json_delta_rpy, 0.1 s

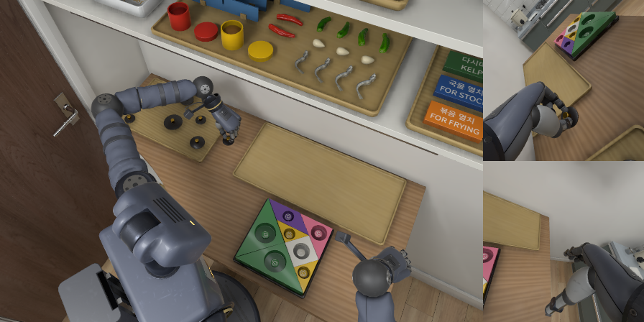R 492 -260 1077, 0 0 -100, 100 0 0, 96, tips 15 -12 123, 21 106 124, 4 106 125, -13 107 122, -28 104 102. L 440 396 921, 0 1 -100, -34 94 1, 3, tips 15 -33 124, 16 -59 125, 7 -44 66, -10 -41 59, -21 -40 54. Base. Camera 91 -295 2043, 26 44 -86, 84 -55 -3

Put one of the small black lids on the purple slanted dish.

{"left": {"position": {"x": 1.9, "y": -27.7, "z": 1.4}, "grip": 0.00}}
